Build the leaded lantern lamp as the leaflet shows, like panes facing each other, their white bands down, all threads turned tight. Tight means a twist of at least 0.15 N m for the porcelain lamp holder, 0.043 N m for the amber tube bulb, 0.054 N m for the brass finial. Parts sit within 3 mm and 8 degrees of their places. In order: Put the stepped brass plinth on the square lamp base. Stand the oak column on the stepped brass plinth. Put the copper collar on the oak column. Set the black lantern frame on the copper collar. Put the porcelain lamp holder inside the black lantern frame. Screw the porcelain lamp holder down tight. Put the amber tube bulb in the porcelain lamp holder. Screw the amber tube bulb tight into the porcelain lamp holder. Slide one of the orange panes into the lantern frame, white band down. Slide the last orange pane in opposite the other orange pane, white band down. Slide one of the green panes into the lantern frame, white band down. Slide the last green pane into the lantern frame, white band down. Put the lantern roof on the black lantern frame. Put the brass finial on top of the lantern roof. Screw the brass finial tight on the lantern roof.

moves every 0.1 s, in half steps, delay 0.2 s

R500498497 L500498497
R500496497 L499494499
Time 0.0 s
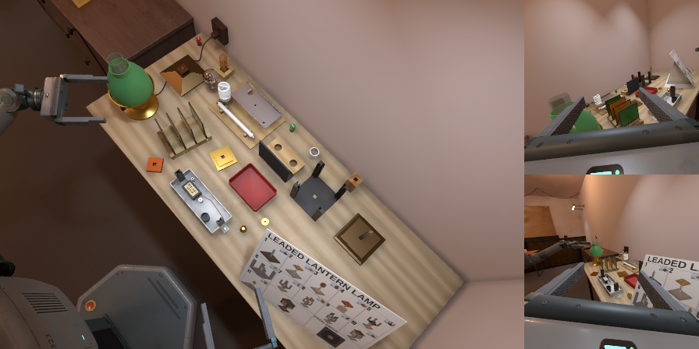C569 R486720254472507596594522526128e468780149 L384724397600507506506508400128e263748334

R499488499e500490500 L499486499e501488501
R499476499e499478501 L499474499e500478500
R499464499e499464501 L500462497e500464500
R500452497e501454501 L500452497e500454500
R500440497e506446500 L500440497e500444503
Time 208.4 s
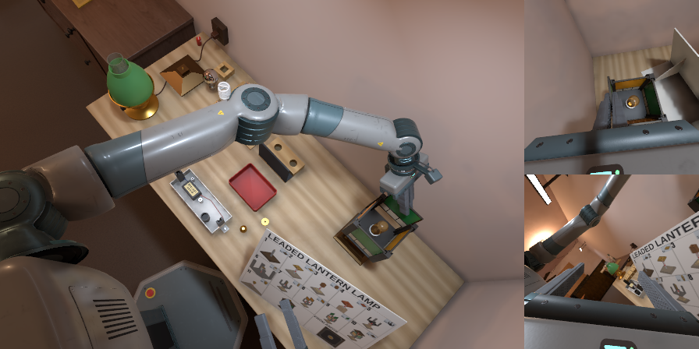C569 R512709248466495594547586521128e463727140 L605721309535585460426500433005e497648341

L494550501
L494534501
hold
L494506501
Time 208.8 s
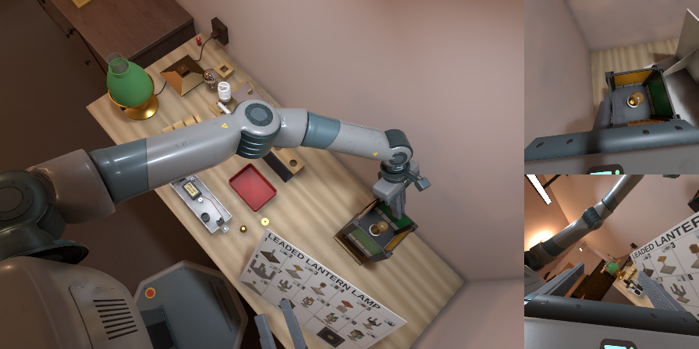C569 R512709248466495594547586521128e463727140 L605732309535585461426500433005e498655337

hold
hold
hold
L494498501500500500514
hold
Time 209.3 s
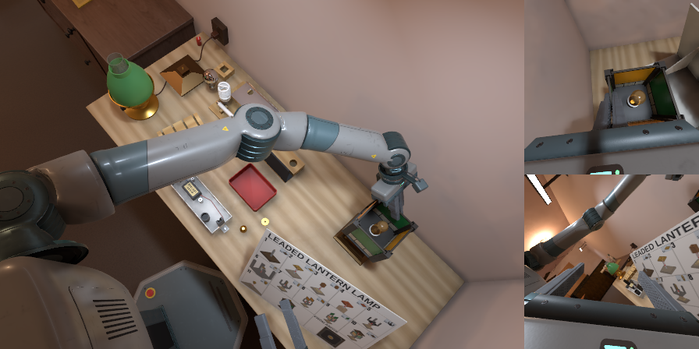C569 R512709248466495594547586521128e463727140 L605734309535585461426500433005e498657335

hold
hold
L497496498
hold
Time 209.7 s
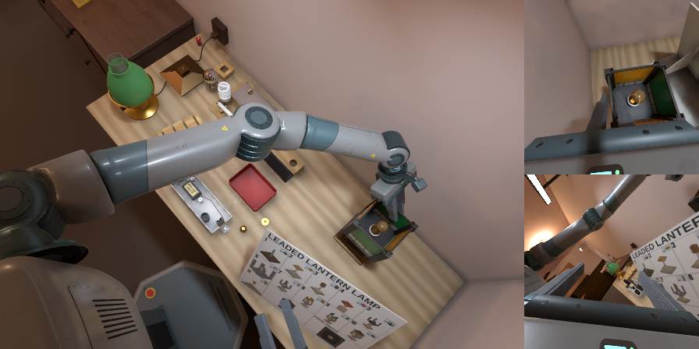C569 R512709248466495594547586521128e463727140 L605734310535585461426500433019e498657336

hold
hold
L486474510
L476450523
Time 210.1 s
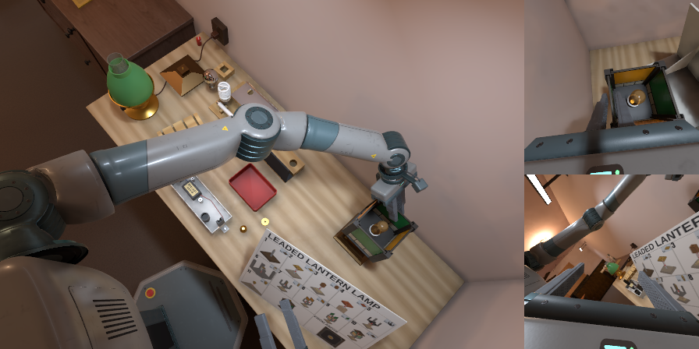C569 R512709248466495594547586521128e463727140 L605734309535585461426500433019e498657335

L465428537500496500500
L455422545500492500500
L447434554500480500500
L440448562498468499539
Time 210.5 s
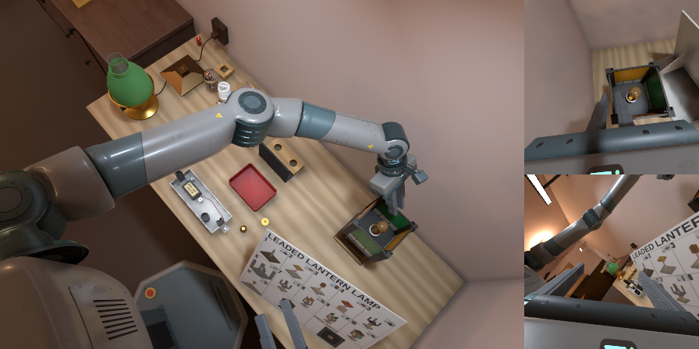C569 R512709248466495594547586521128e463727140 L602726313536585461427500432019e494653342

L430468567498458499500
L424478573498454499500
L416490577498452499500
L414498581498452499500e407472574
